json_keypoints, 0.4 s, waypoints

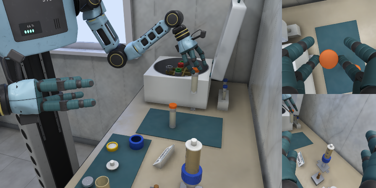R 518 -132 401, 40 91 -10, 89 -36 29, 112, tips 19 -66 131, 19 66 131, -19 66 131, -19 -66 131. L 483 451 267, 50 9 -86, 18 -98 1, 45, tips 19 31 131, 19 -31 132, -19 -23 134, -19 23 134. Base. Camera 903 -361 602, -61 65 -45, 75 66 -5
{"right": {"points": [469.6, -240.7, 412.9, 459.8, -107.9, 381.3, 576.5, -155.4, 419.8], "thumb": [18.6, -65.8, 131.2], "index": [18.6, 65.7, 131.2], "middle": [-18.6, 65.7, 131.2], "ring": [-18.6, -65.7, 131.2]}, "left": {"points": [423.3, 440.5, 370.5, 489.4, 419.0, 267.3, 477.4, 483.2, 267.0], "thumb": [18.5, 30.8, 131.2], "index": [18.6, -30.7, 131.5], "middle": [-18.6, -23.1, 134.3], "ring": [-18.6, 22.5, 134.2]}, "base": [0.0, 0.0, 0.000]}

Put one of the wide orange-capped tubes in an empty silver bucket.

{"right": {"points": [469.5, -240.7, 413.1, 459.7, -107.9, 381.5, 576.4, -155.5, 419.8]}, "left": {"points": [358.0, 516.2, 427.6, 426.9, 518.7, 324.1, 394.2, 574.6, 324.0], "thumb": [18.5, 30.6, 131.2], "index": [18.6, -30.3, 131.5], "middle": [-18.6, -12.4, 131.8], "ring": [-18.6, 11.6, 131.5]}}
